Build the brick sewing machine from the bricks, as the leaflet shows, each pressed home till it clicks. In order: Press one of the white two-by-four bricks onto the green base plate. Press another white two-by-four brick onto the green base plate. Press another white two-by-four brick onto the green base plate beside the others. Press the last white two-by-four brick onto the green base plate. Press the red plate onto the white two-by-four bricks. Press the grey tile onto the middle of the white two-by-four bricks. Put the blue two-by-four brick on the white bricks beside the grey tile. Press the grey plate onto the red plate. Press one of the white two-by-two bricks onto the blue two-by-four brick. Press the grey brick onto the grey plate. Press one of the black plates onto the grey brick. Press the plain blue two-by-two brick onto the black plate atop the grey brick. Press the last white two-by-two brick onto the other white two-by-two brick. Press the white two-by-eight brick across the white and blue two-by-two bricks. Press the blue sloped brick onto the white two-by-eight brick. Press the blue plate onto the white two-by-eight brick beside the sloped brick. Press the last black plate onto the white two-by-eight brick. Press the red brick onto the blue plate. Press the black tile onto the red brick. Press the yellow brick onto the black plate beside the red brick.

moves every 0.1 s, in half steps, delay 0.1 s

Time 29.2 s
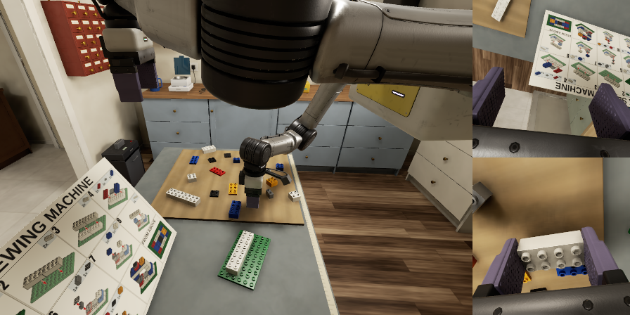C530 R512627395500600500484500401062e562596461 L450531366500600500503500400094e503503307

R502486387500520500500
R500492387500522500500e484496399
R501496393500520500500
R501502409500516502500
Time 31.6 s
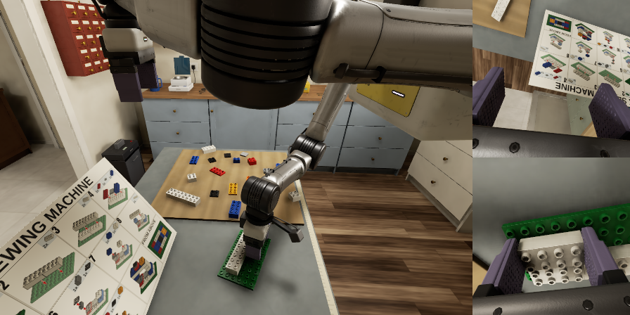C530 R513634357500600500462500408062e559595424 L450531366500600500503500400094e503503307

R498502498
R498502502
R500504502
R502506502
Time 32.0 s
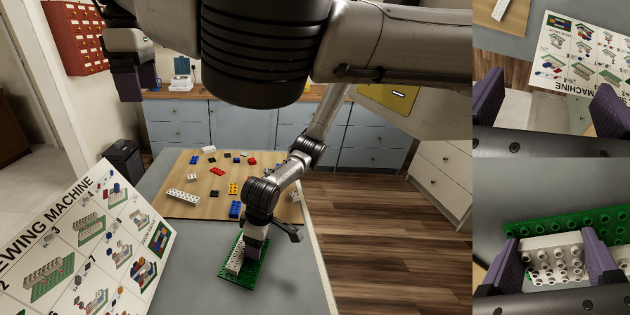C530 R512634357500600500462500408062e559595423 L450531366500600500503500400094e503503307

R502512500
R502516500
R502520500
R502524500
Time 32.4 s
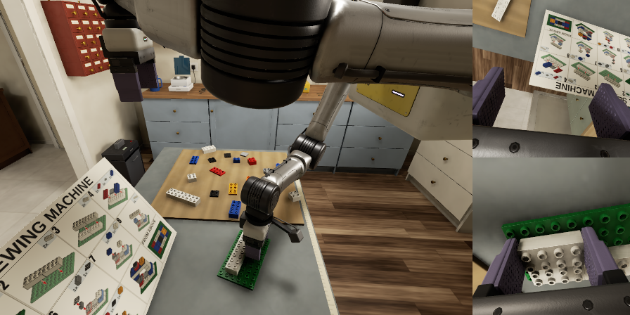C530 R512634357500600500462500408062e559595423 L450531366500600500503500400094e503503307

hold
hold
R502510500
R500502500500500500510
R500500500500500500509
